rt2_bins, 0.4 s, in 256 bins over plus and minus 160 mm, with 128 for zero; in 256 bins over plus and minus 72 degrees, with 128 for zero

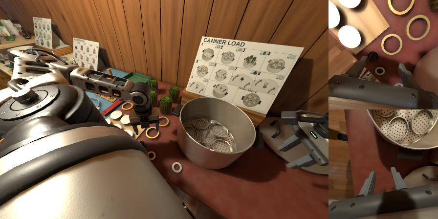R 454 -80 198, 0 0 -100, 80 60 0, 40. L 227 333 95, 0 0 -100, 85 -53 0, 82. Base. Head 49 45. Camera 93 62 520, 47 53 -70, 75 -66 0

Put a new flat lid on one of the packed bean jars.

0 128 128 128 128 128 128 162 103 158 127 128 128 199 65 128 128 128 128 128
